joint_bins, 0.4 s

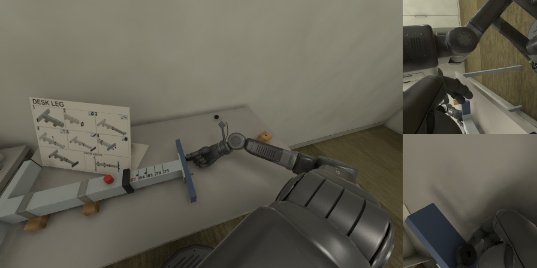R joints -9 60 -7 110 100 -44 100, 405 -248 59, 33 94 0, 30 -11 -95, 13, tips 15 28 124, 15 68 125, 6 44 69, -10 42 62, -21 41 56. L joints -49 60 60 111 -46 104 31, 215 391 174, 49 -57 -66, 77 64 1, 81, tips 15 2 124, 23 -94 125, 6 -95 125, -10 -41 66, -22 -40 59. Torso joints 285. Base. Head -37 42. Camera 78 -50 579, 56 -45 -70, -61 -79 3

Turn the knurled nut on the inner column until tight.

128 128 128 128 128 128 128 49 118 123 129 135 133 129 128 128 128 128 128 128 128 128 128 128 128 128 128 128 128 128 217 128 128 128 128 128 128 128 128 128 128 128 128 128 128 128 128 128 128 128 128 128
